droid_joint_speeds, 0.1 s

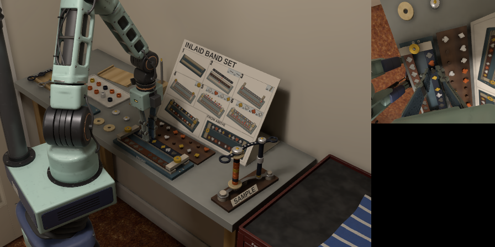R joints -51 28 -24 127 21 30 85, 363 185 47, 1 -1 -100, 97 26 1, 17. Torso joints 395. Base. Camera -340 -1125 1093, 45 69 -56, 84 -54 0

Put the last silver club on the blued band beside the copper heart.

[0.01, -0.01, 0.00, 0.01, 0.00, 0.00, -0.01, 0.83, 0.000, 0.000, 0.000, 0.00]
